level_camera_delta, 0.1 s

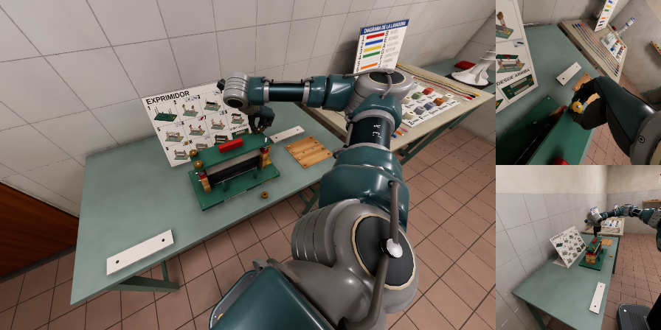R 39 419 509, 0 100 0, 75 0 66, 17, tips 10 30 124, 24 61 124, 5 64 125, -10 43 56, -22 42 51. Base. Head -43 52. Camera 611, 0 79 62, 100 0 0

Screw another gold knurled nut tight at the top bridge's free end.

R502498500500501499485t505511498i499496499m500495498r500500500l500500500 B500500500
